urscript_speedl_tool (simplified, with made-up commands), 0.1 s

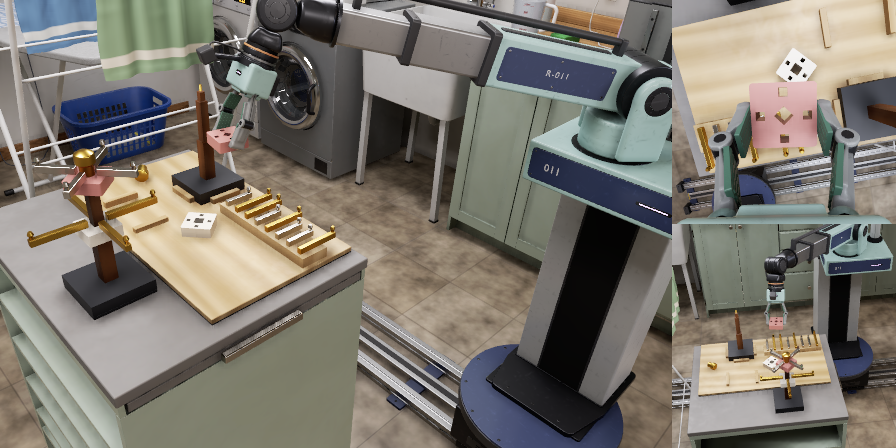R -171 433 970, -36 90 -25, -57 0 82, 55. Base. Camera 635, 2 53 85, 100 -4 0

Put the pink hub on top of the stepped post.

speedl(in_tool([0.005, 0.231, -0.137, 0.14, 0.00, -0.25]), a=5)
rq_move(135)
set_base([0.000, 0.000, 0.00])
